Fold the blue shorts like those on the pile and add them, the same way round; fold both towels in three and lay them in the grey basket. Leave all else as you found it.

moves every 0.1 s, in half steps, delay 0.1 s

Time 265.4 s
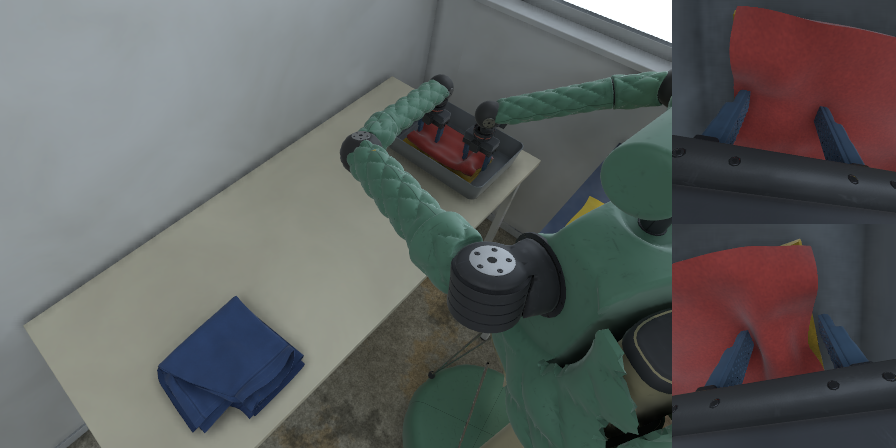C554 R624796539502600498571498429070e735690507 L587796575498600502571503429070e519715470

R506498491 L492498503
R504498492 L494498502
hold
L496498498
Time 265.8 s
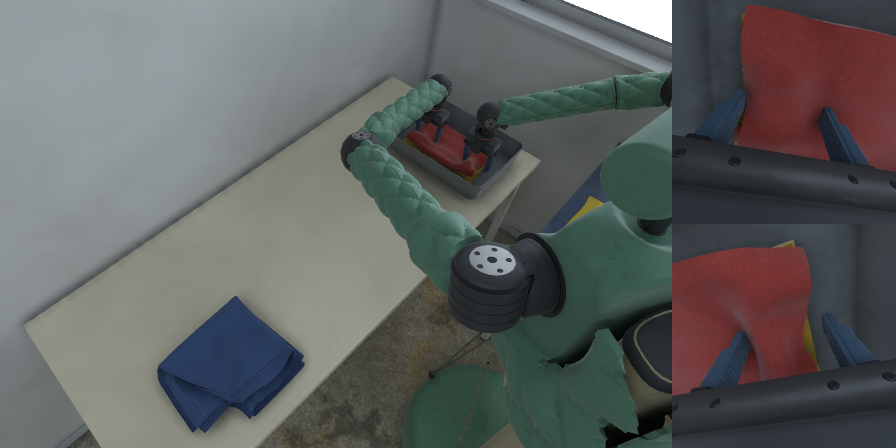C554 R625796538502600498571497429078e736690506 L586796577498600502571503430079e520715470

hold
hold
R501486494 L496486498
R501468494e491488504 L496470498
R502444496 L498448497
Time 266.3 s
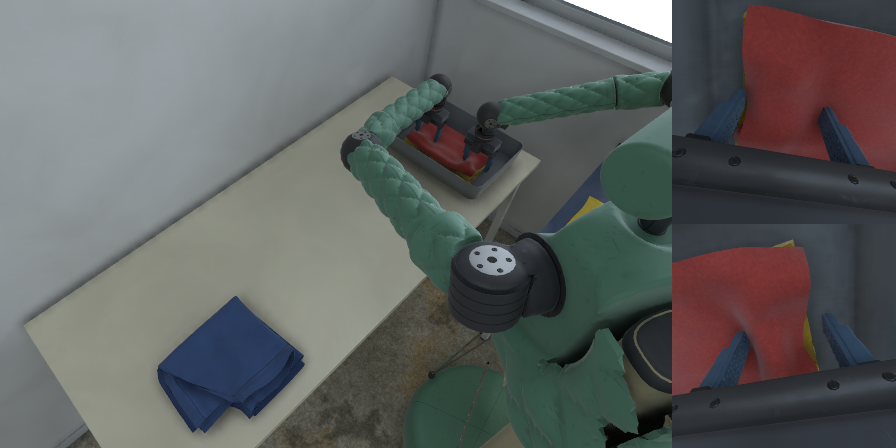C554 R625795538502600498571497429078e736690506 L586795577498600502571503430078e519715470

R500424497 L500430497
R499420496 L500424497
R498426497500500500503e498472501 L499428498e511472512
R499444498500496500500 L497436500e510472510
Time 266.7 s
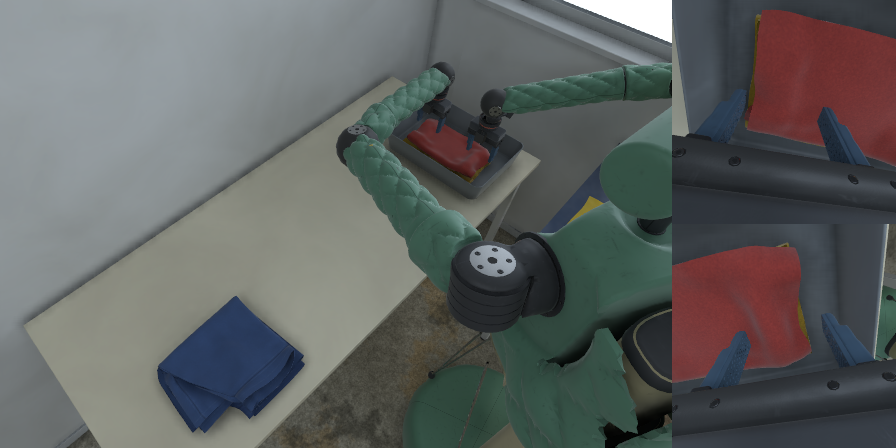C554 R626781538502600498571497429077e739683506 L586782577497600503571504430078e516709470

R499460498500488500506 L498444497499500498505
R500474497500478500500 L496448495
R500478497500470500503 L495448496500500500509
R504480495500466500500 L494452495500500500500
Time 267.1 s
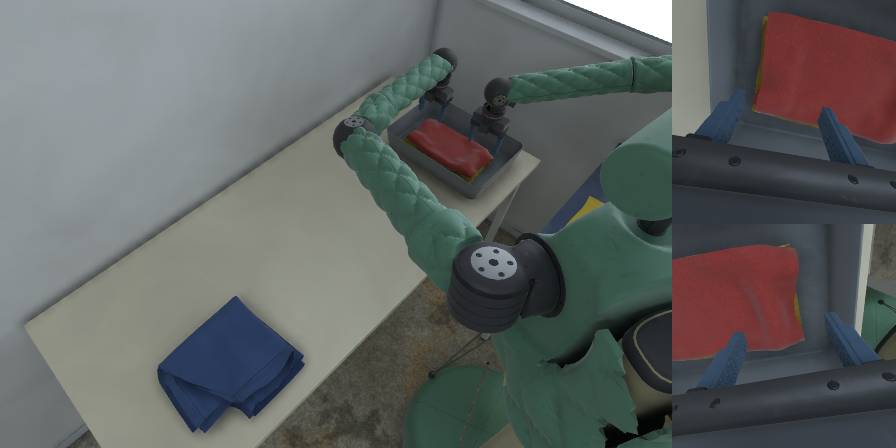C554 R626772538502600498577497436083e740678505 L586770577498600502571503430081e514703471

R504480492500464500504e496496501 L492452493499500498503e513498508
R506482491500464500500e497494500 L488452491e508484507
R506484491501464502503e500498500 L484456489499500498504e501478504
R510486490501464502500 L480454490
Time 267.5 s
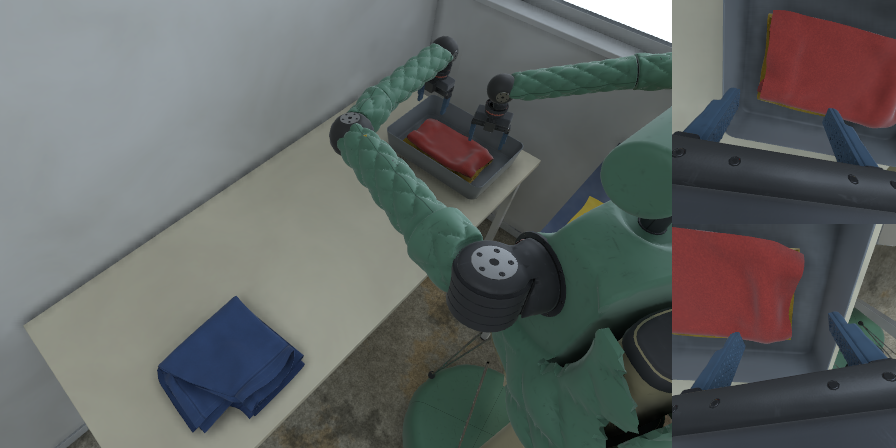C554 R627769537502600499591497459090e742675504 L584761576498600502571502430090e512698470

R512486489500464500504 L479458488500500500503
R510488487500466500500 L479458488
R510488487500464500504 L478462487499500498504
R515488486500464500500 L474464485
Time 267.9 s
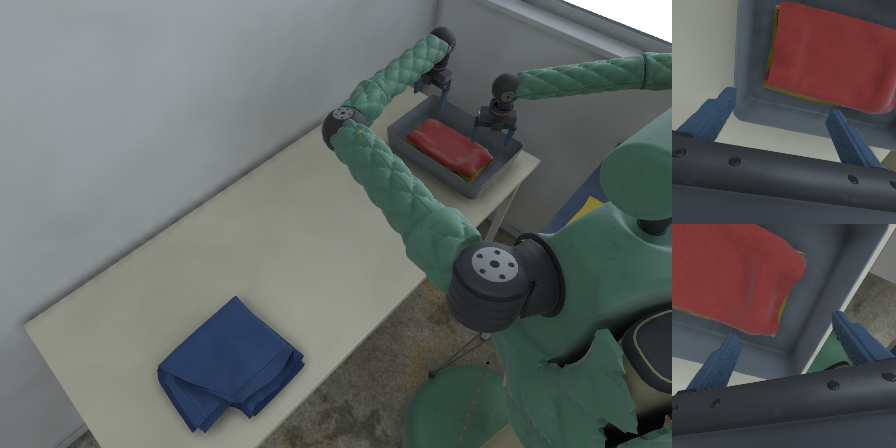C554 R629766535502600499599498484097e745675503 L580752574498600502571502430097e507694469

R515490484501464502503e509498496 L472466486499500498504
R515492484501464502500 L469468486
R516492485500464500504 L470472483498500501503
R517494482500464500500 L467476482
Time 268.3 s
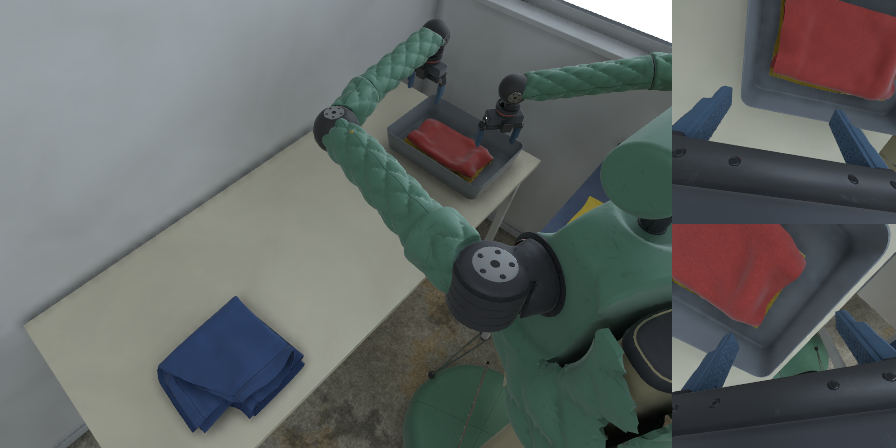C554 R633765532501600500599499512104e750673501 L574745571499600501571501430105e502691466

R518494481500466500500 L465478484499500498500
R515496484498470501500 L471484484
R512496486498476501500 L478490487
R507498492500488500500 L486494491
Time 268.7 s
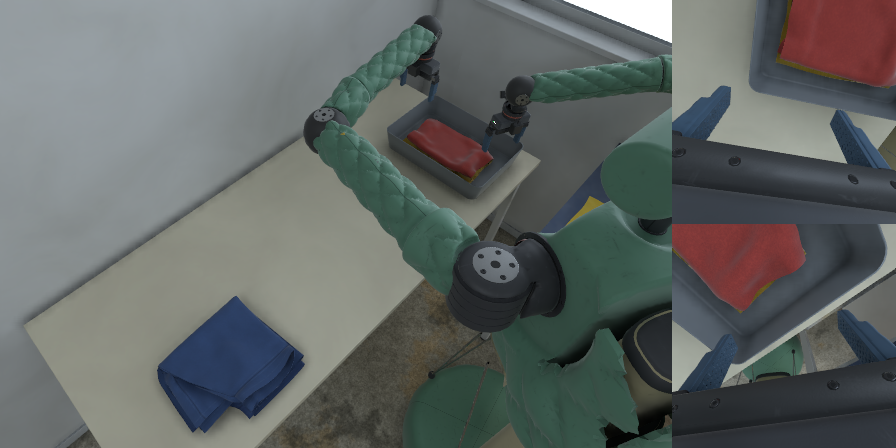C554 R637764529500600500593500537108e754673498 L568741568500600500571500429108e496690463

R502498496
hold
hold
R498496504500492500500e486496508
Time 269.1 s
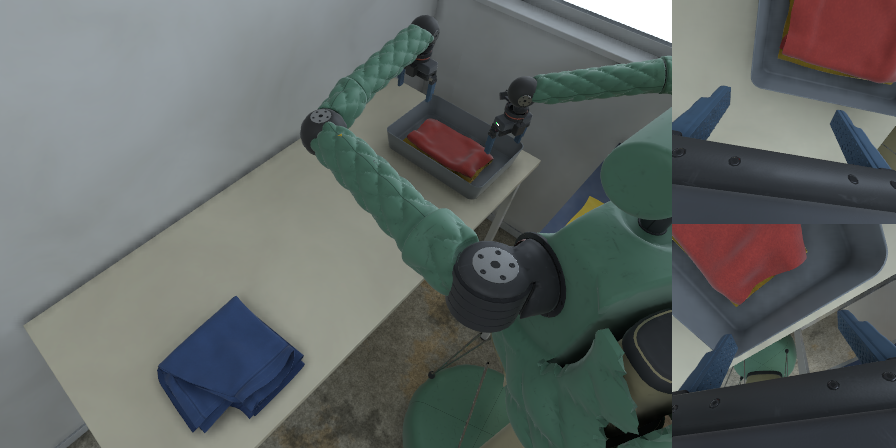C554 R638764528500600500591500542108e755674498 L566740568500600500571500430108e495690462

R497496510500484500500e486498508 L498496497
R495496514500476500500 Le516502511
R496498518500468500495
R494496522502466499500
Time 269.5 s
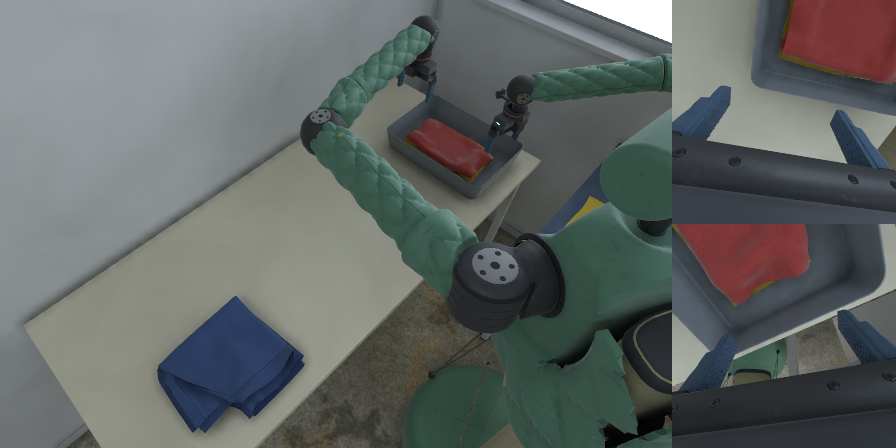C554 R637764531500600500584500555108e754672498 L566740568500600500571500430108e495690462

R496502521502466499496
R494500522500464500500
R496500521500464500497
R496500521500466500500
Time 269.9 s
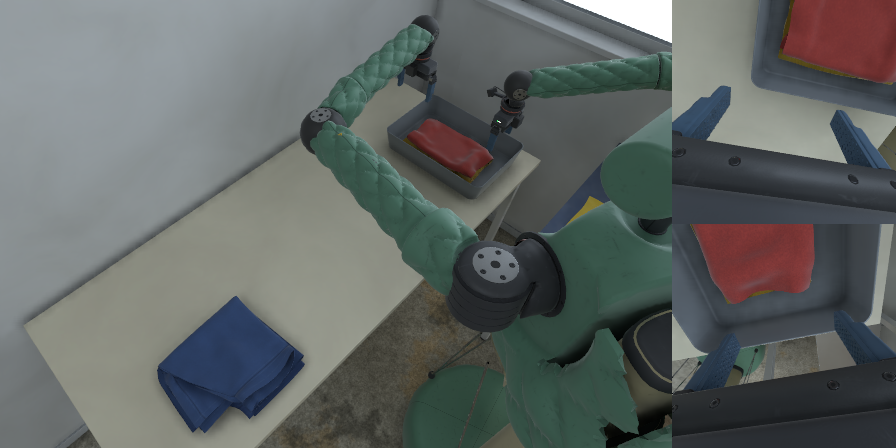C554 R636765537500600500566500575098e752673499 L566740568500600500571500430108e495689462

R494500519500466500500
R496500521502466499500
R497500520503466500495e480504510
R496500518501466502500
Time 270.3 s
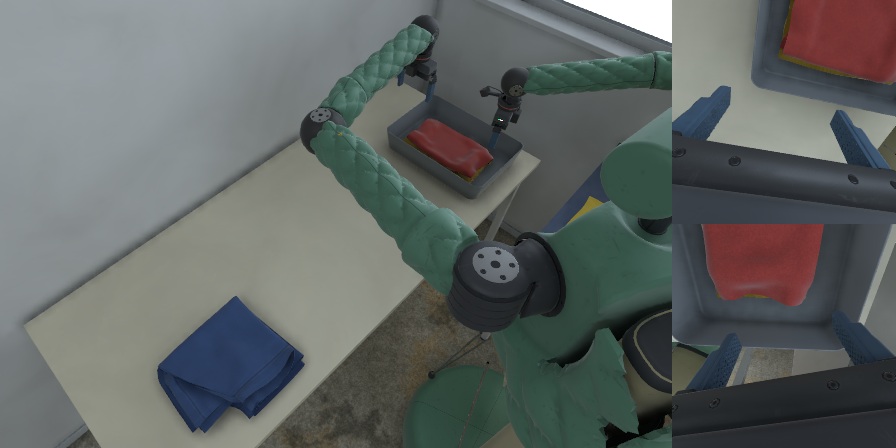C554 R636766541500600500545500590093e750674500 L566740568500600500571500430108e495689462

R496500518500466500500
R498502517500466500500
R496504518500466500495
R496504518502466499500
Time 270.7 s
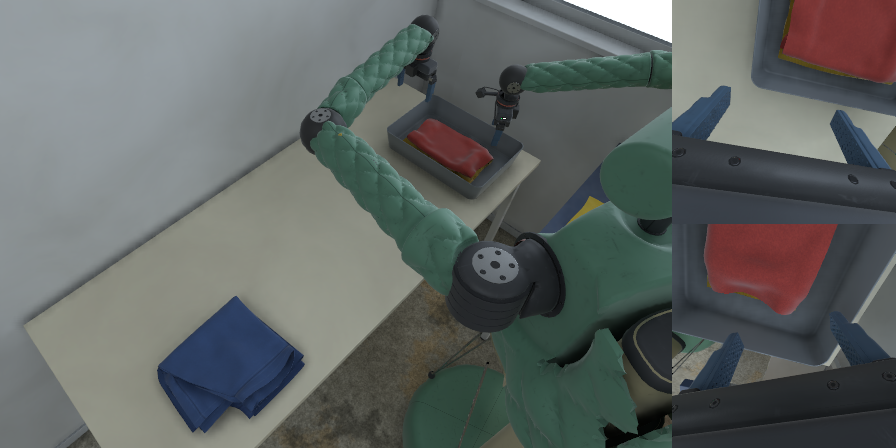C554 R635767546500600500520500598088e749674501 L566740568500600500571500430108e495689462

R498502517502466499500e472506513
R499502518500466500500
R498504517500466500495
R498506514500466503500
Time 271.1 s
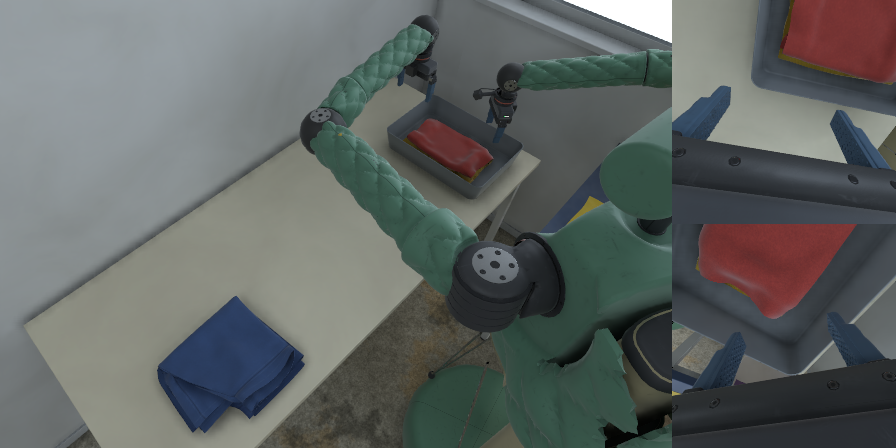C554 R635768550500600500494500600083e747674502 L566740568500600500571500430108e495689462

R496506515499466506497
R496512515497468510500
R495518514494468512497e488526507
R497522512494468512500
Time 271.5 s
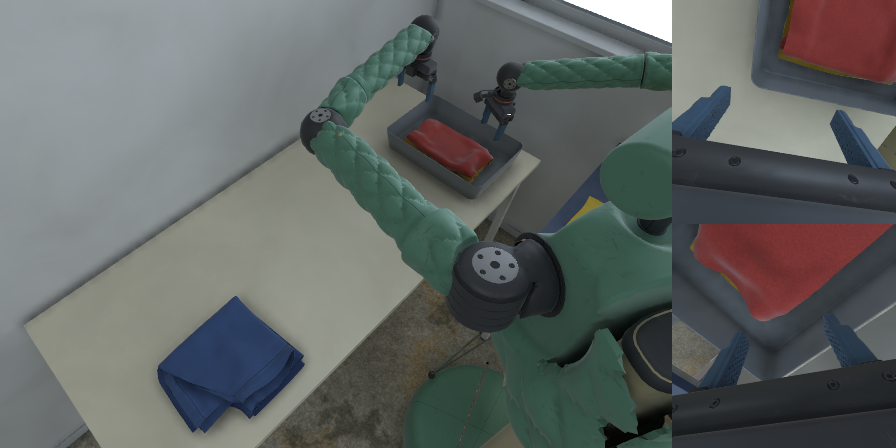C554 R634771554495600497469501595077e746678502 L566740568500600500571500430108e495689462

R496524511494470512497
R498530511494470512500
R498532511494468512497
R497534510494468512500
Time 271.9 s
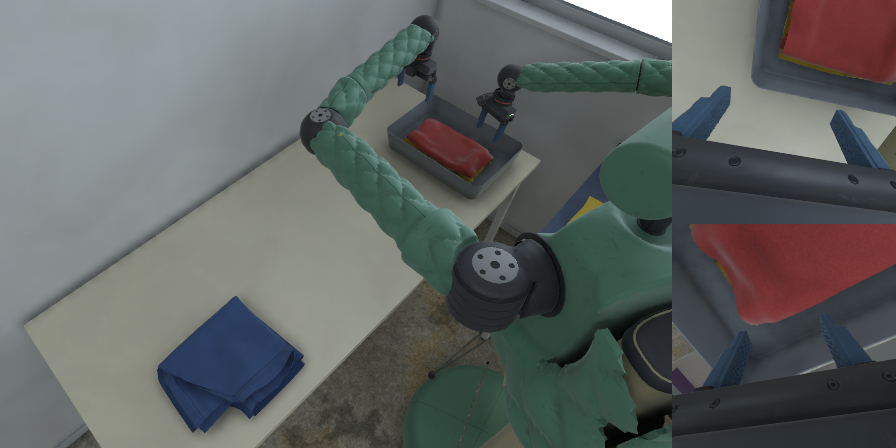C554 R634778557487599490447502585071e746683502 L566740568500600500571500430108e495689462

R497534510494470512500
R499528508496476511500e474534509
R498520504498482507500
R498506501500490503500
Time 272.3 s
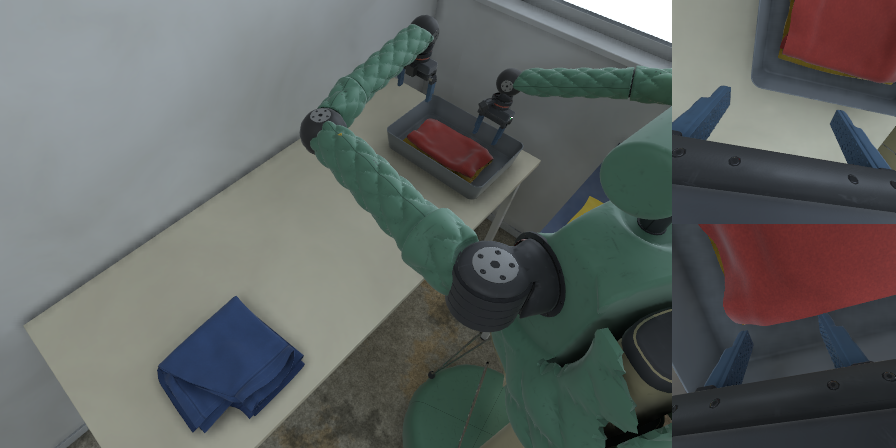C554 R634785560482597483431500572071e745690503 L566740568500600500571500430108e495689462

hold
hold
hold
R496494491502500499497
R491492482505500496496
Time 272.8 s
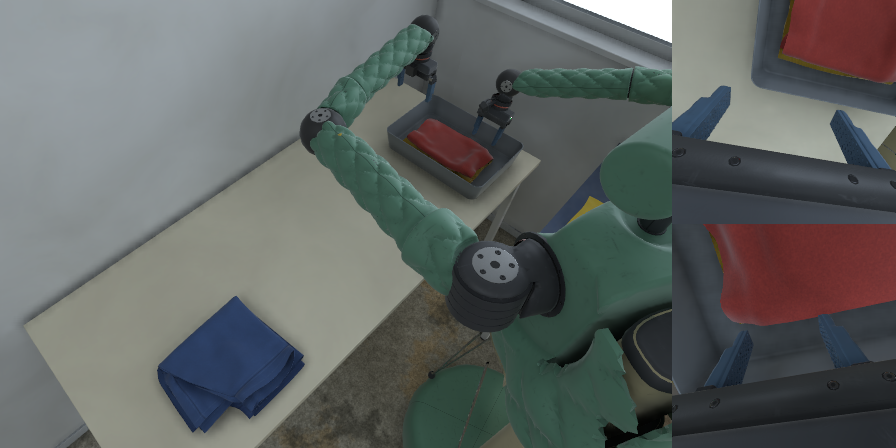C554 R634786560482597482429500570071e744691503 L566740568500600500571500430108e495689462

R487488472505500494500
R484486465507500492500
R482488463508500491500
R482492463508500491496
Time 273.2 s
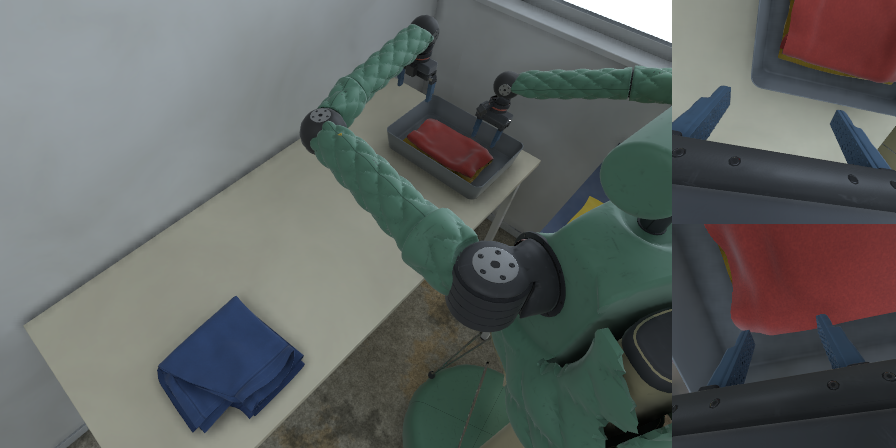C554 R631784555486598486429500570067e744688503 L566740568500600500571500430108e495689462

R481494464508500491500
R482494466508500491500e474490512
R482494469508500491500
R480498470508500491500
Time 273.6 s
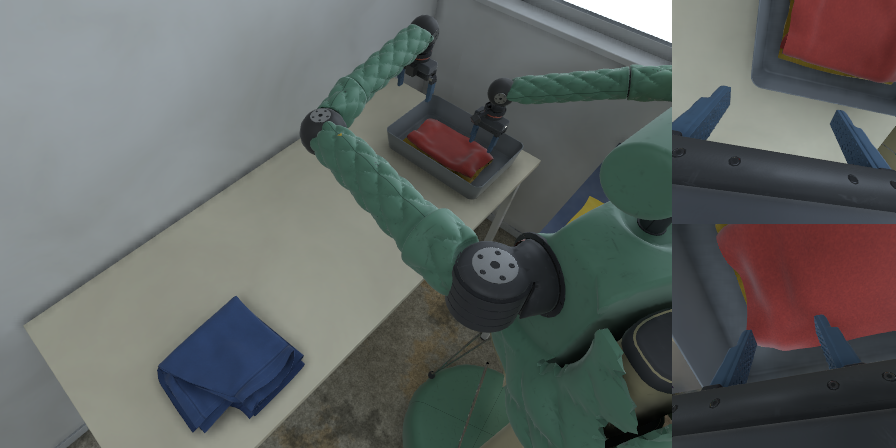C554 R628783548492599492429500570063e742685504 L566740568500600500571500430108e495689462

R476502465510500493500
R476506465508500494500
R481514474505500494500
R487522482504500495500
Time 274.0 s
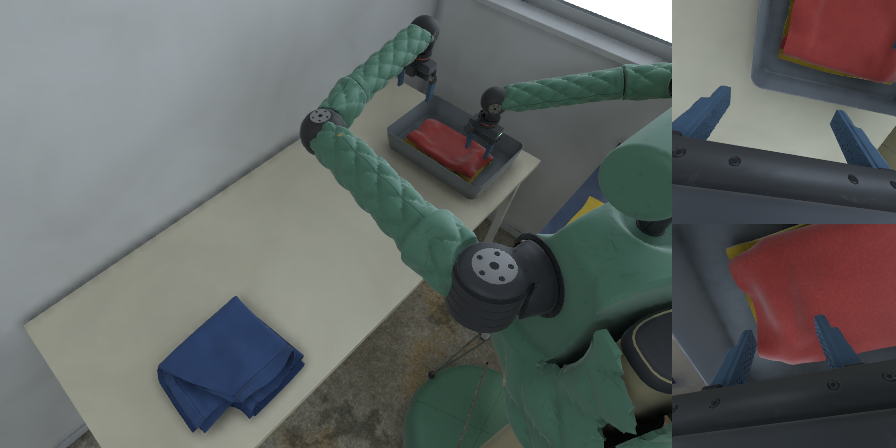C554 R623784541498600498429499570063e738684506 L566740568500600500571500430108e495690462

R492530489
R498532497e478520507
R500528497
R500522497
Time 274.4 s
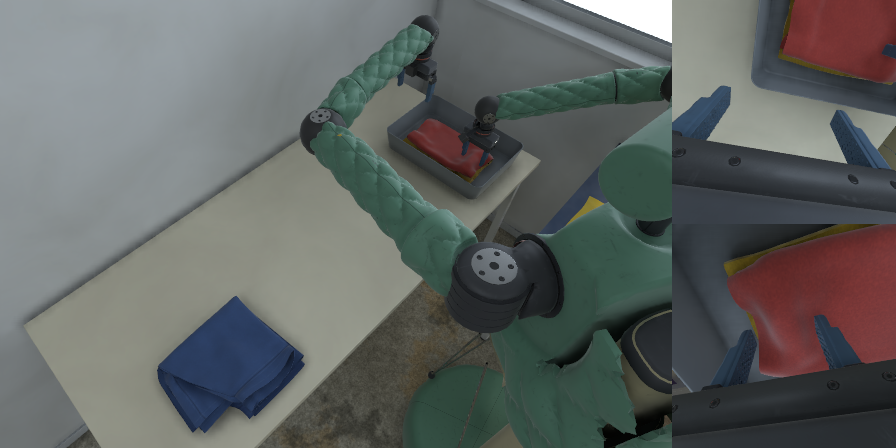C554 R621791539500600500429500570063e734686507 L566740568500600500571500430108e495689462

R499512496 L499498496
hold
R499496498
hold
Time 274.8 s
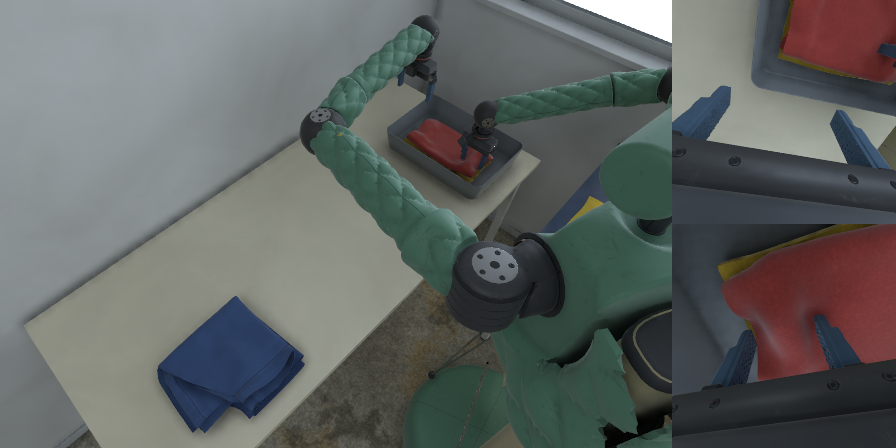C554 R622794539500600500429500570063e734688507 L566740568500600500571500430108e495689462

hold
hold
R499498498500500500492
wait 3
R499496496502500499490
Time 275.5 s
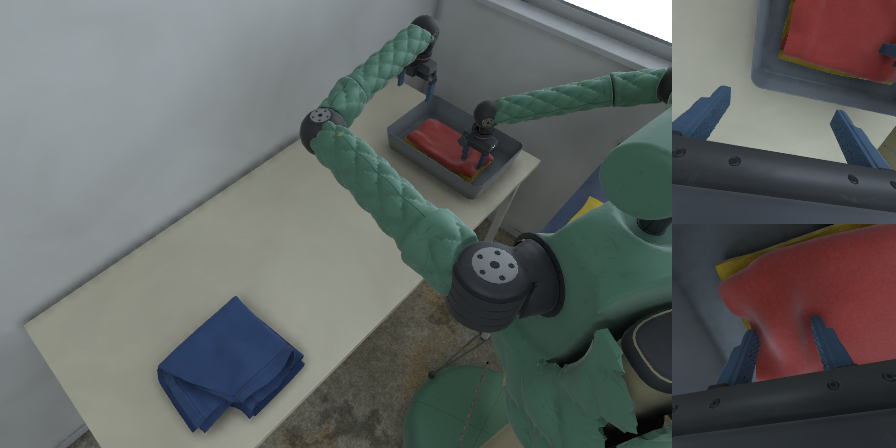C554 R621794539500600500429500570055e734688507 L566740568500600500571500430108e495689462

R499496496502500499490
hold
R499498498
R499498498500500500495
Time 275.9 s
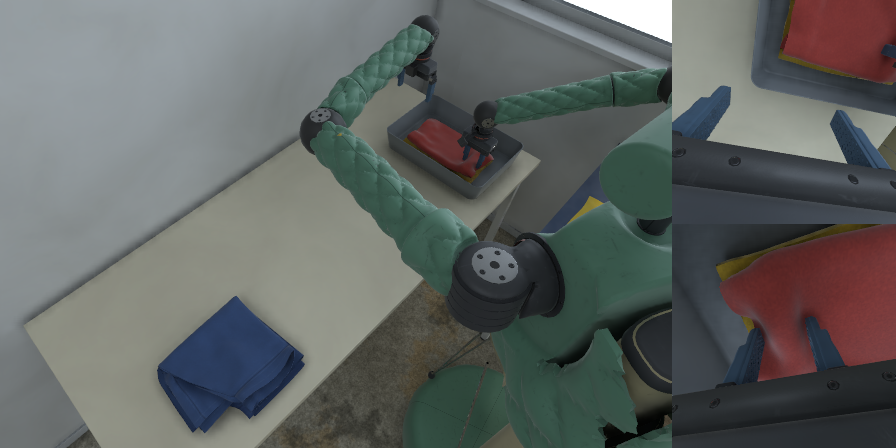C554 R621794539500600501429500570046e734688508 L566740568500600500571500430108e495689462

hold
hold
hold
R500498497500500500492
hold
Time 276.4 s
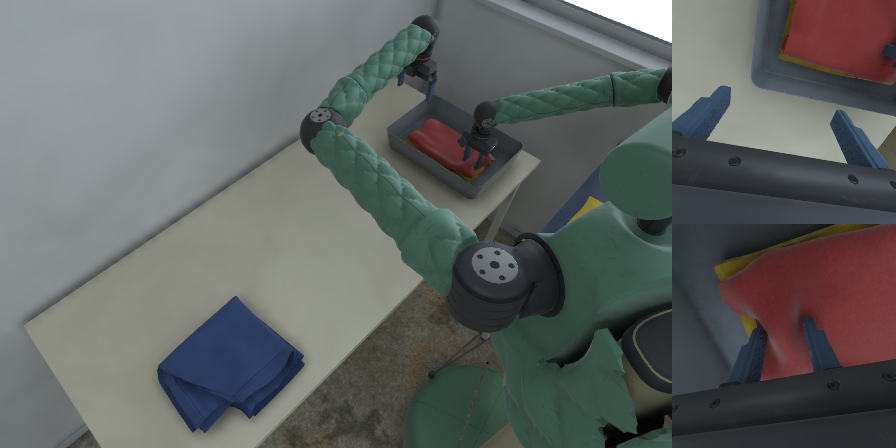C554 R621794539500600500429500570041e733688508 L566740568500600500571500430108e495689462

hold
R499496498
R499496498500500500494
hold
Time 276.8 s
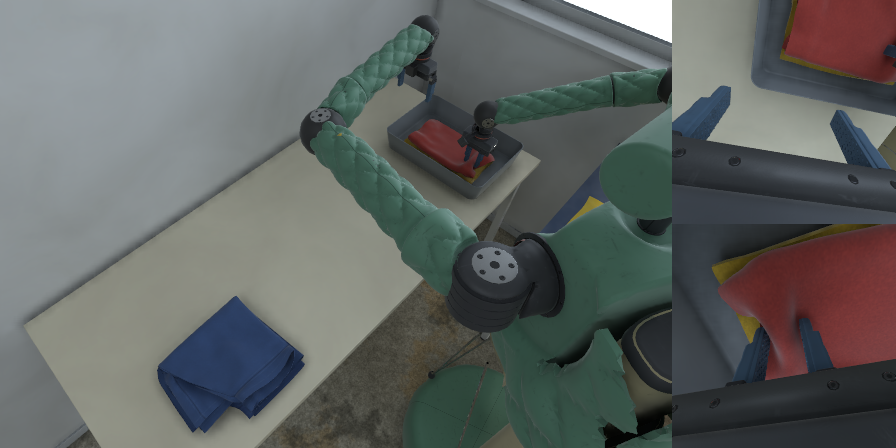C554 R621794539500600500429499570027e734688507 L566740568500600500571500430108e495689462

hold
hold
R500498497500500500492
hold
hold
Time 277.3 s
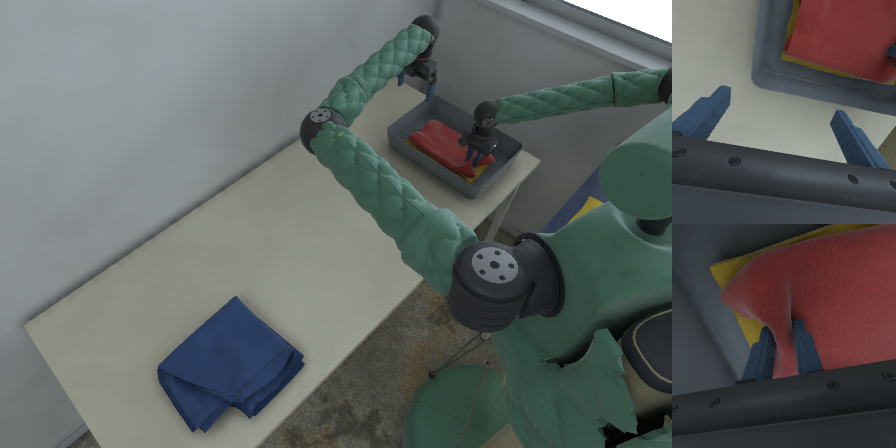C554 R622794539499600500429499570021e734688507 L566740568500600500571500430108e495689462

hold
R498498497499500498492
hold
hold
hold
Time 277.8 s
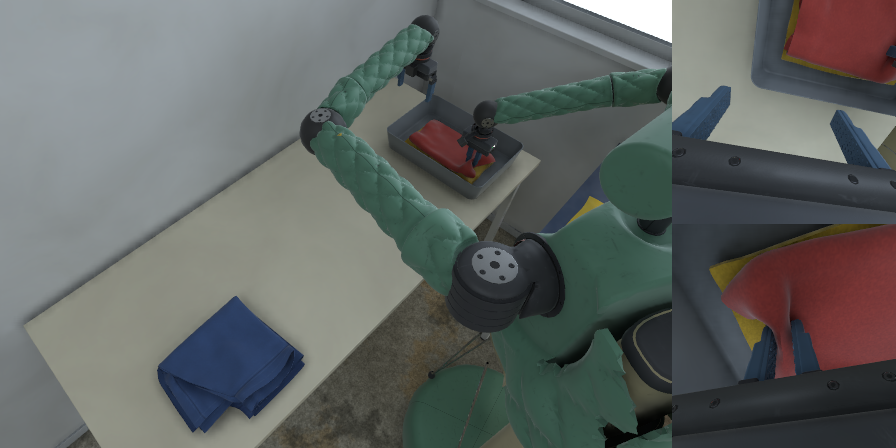C554 R621794539500600500429500570017e733688508 L566740568500600500571500430108e495689462

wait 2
R499492498
R497486500
R497480500
R497474500
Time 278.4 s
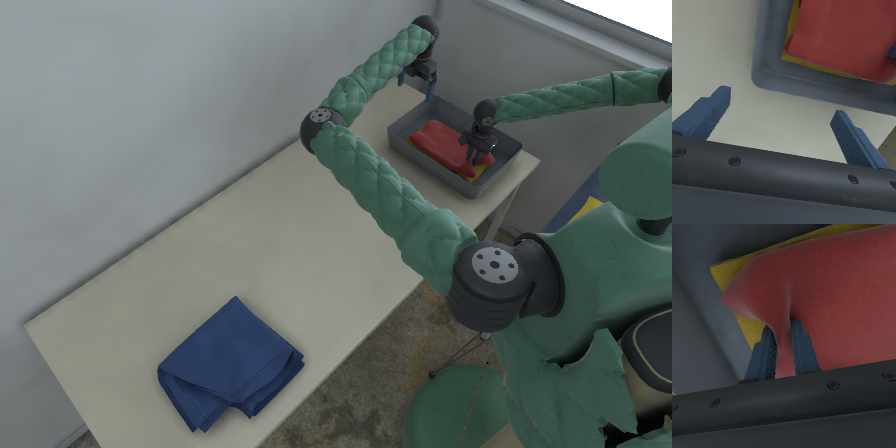C554 R621793539500600500429500570017e733688508 L566740568500600500571500430108e495689462

R496472501
R494472502
R496474501
R496474501
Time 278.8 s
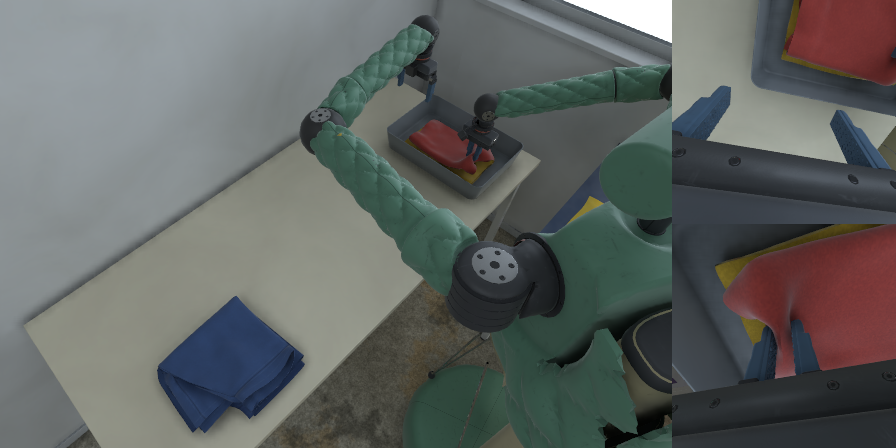C554 R620788540500600500429500570017e734685508 L566740568500600500571500430108e495689462

R496478501
R497482500
hold
R499494498
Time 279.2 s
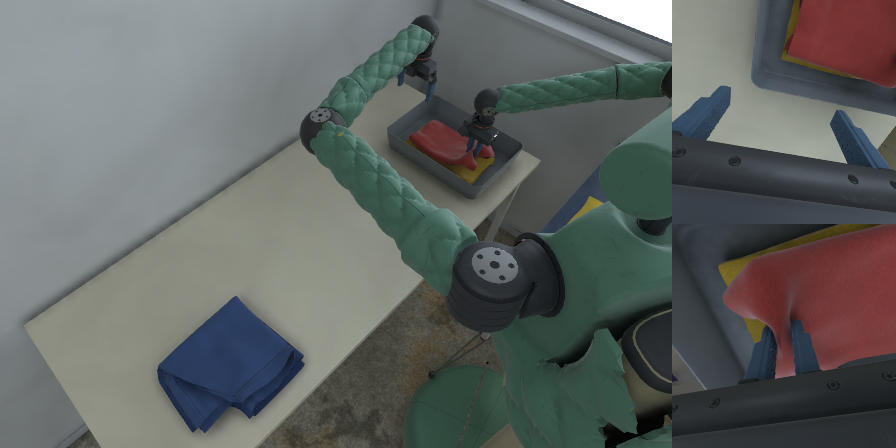C554 R620784541500600500429500570017e734684508 L566740568500600500571500430108e495689462

hold
hold
R500492497503500500540
R500488497502500499540e486498505
R498484497500500500540e486498505
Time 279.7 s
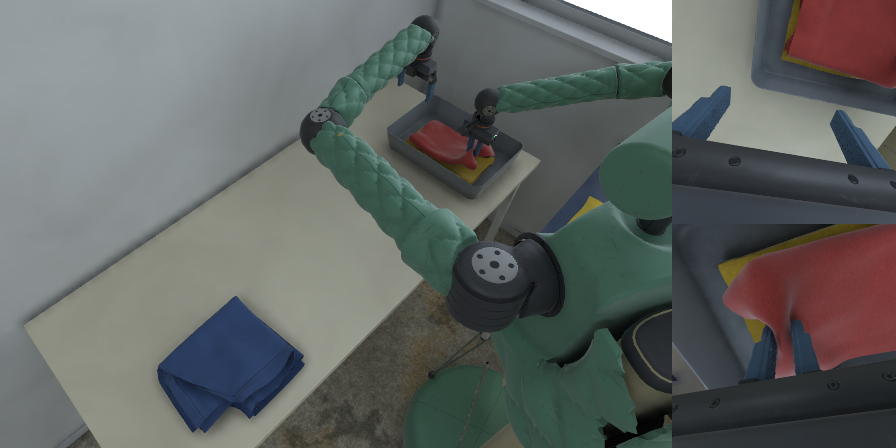C554 R620783541500600500429500570024e734683507 L566741568500600500571500430108e495689462

R498486497500500500540e488504504
R499490498500500500540e488506504
R499496498500500500540
R499498496500500500537
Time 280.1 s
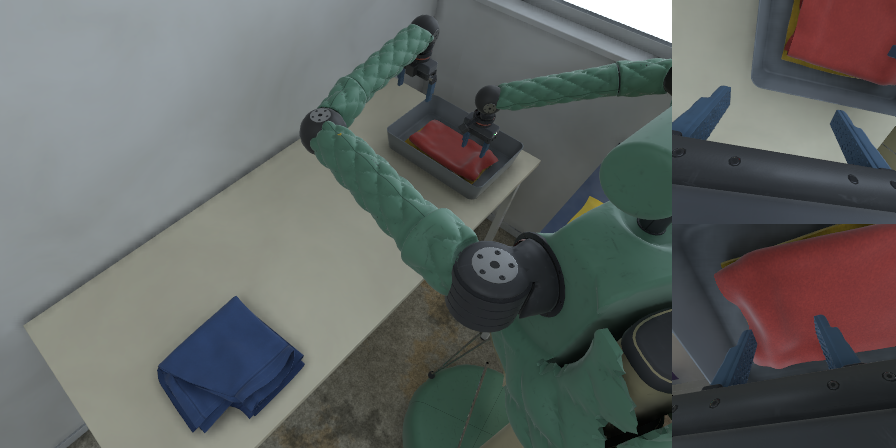C554 R620781541500600500429500570074e734681507 L566740568500600500571500430108e495689462

hold
hold
hold
R501486494500506500500
R504474492500516500505
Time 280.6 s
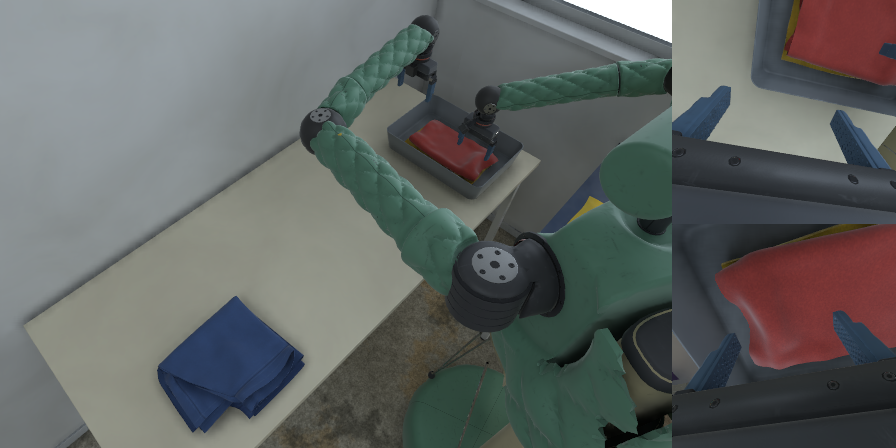C554 R620781540500600500429500570100e734681507 L566740568500600500571500430108e495689462

R506460488500526500500
R509450486500532500500
R508448484500534500500
R507452482500534500505e502484499
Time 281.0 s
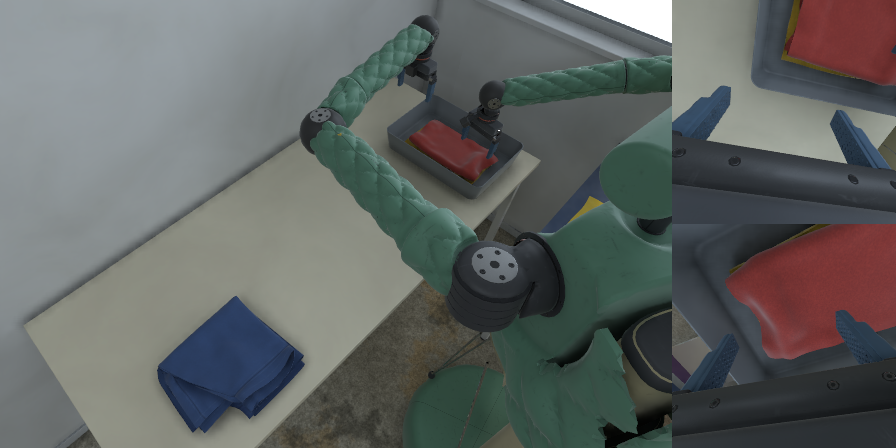C554 R621774539500600500442500582105e738679506 L566740568500600500571500430108e495689462

R510458483500534500500e502484499
R510462483500534500500
R510468483499534498500
R508472481499534498500
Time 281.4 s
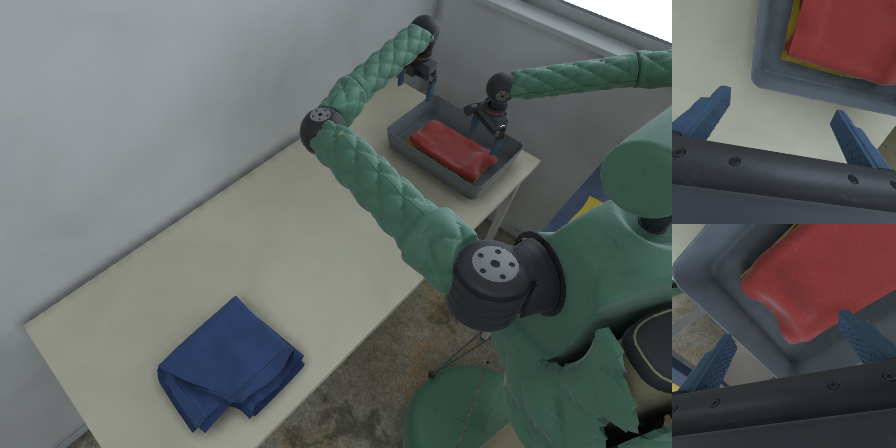C554 R624765535499600500465499594110e742674504 L566740568500600500571500430108e495688462

R508470481500534500500
R508470481500534500500
R508468481500534500500e503490498
R508470481500534500500e503490498
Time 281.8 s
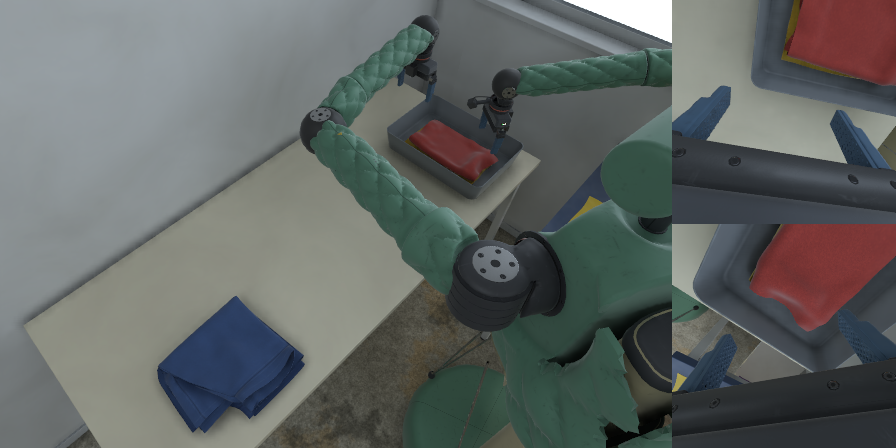C554 R626759532500600500491500600110e745672503 L566741568500600500571500430108e495689462

R507474480500534500500e503492498
R508474481500534500500
R510476480499534498500
R510476480499534498500
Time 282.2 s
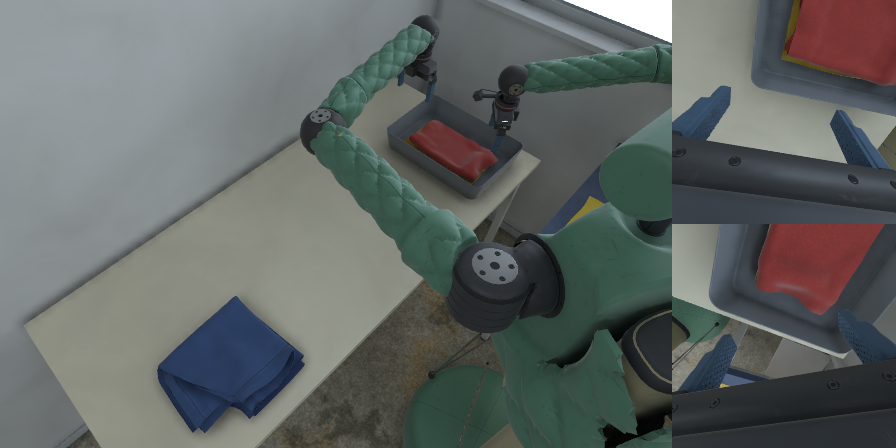C554 R628754528499600500517500599110e748668501 L566741568500600500571500430108e495690462

R509478478500534500500
R509480478500534500500
R509484478500534500500
R509486478500534500500e502496499
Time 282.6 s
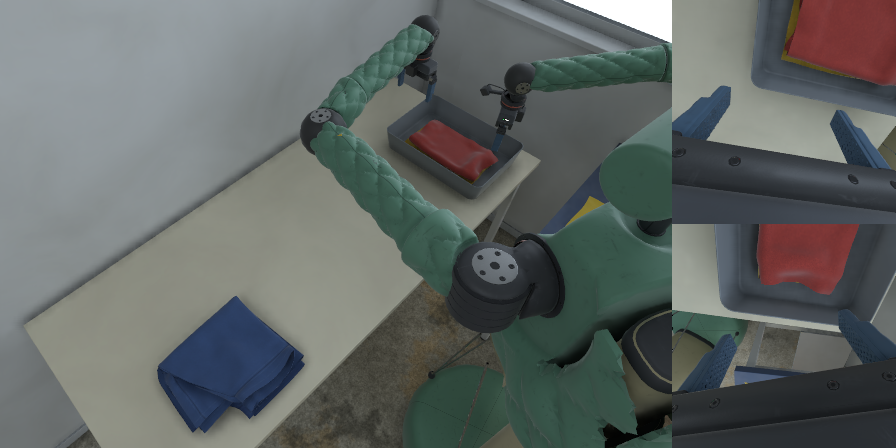C554 R630750524500600500542500591110e751667499 L566740568500600500571500430108e495689462

R509490478500534500500
R507492480500532500500
R507494482500526500500
R505494486500520500500
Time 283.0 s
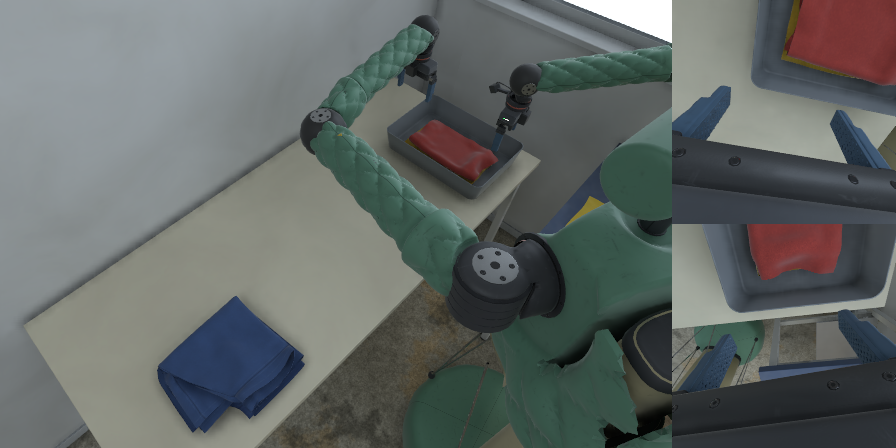C554 R632748520500600500563500577110e754666498 L566740568500600500571500430108e495689462

R503496490
hold
hold
hold
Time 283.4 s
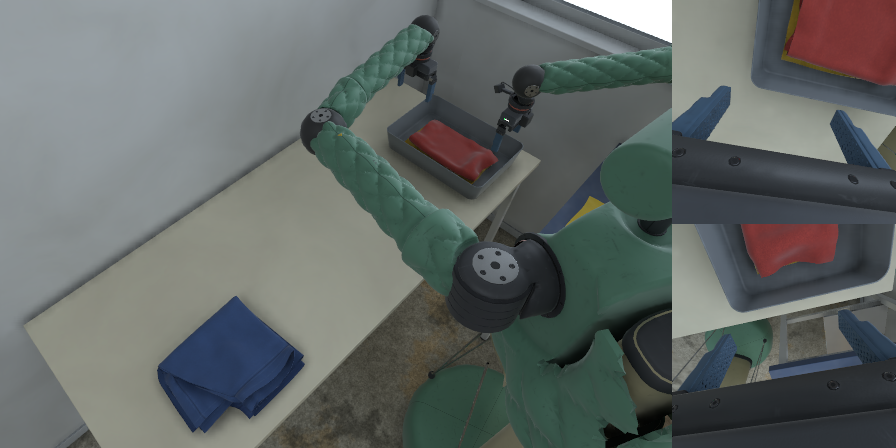C554 R633748518500600500570500571110e755666497 L566740568500600500571500430108e495689462

hold
hold
hold
hold
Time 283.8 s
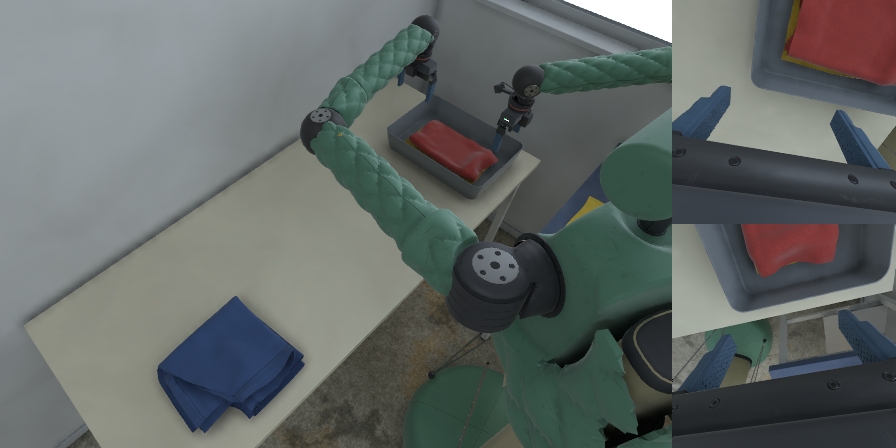C554 R633748518500600500570500571110e755666497 L566740568500600500571500430108e495689462

hold
hold
hold
hold
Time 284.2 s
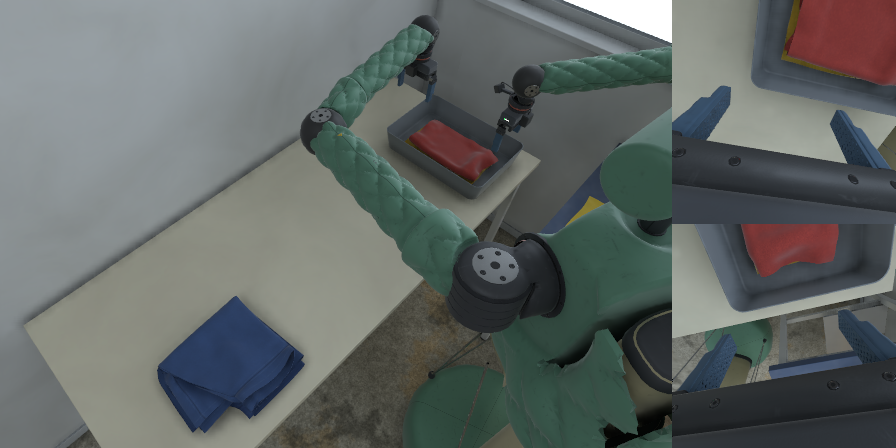C554 R633748518500600500570500571110e755666497 L566740568500600500571500430108e495689462

done
